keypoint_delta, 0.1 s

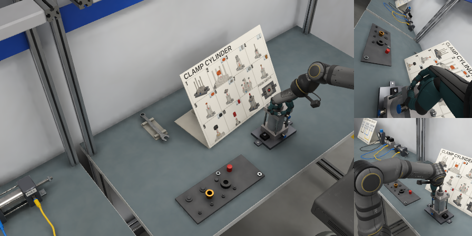R 317 1082 1032, 0 100 0, -99 0 14, 3, tips 13 27 90, 16 48 92, 6 37 60. Base. Camera 1220, -2 72 69, 100 3 0

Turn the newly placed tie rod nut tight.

R500500500496500501505500499t504502499i500498498m500500499 B500500500
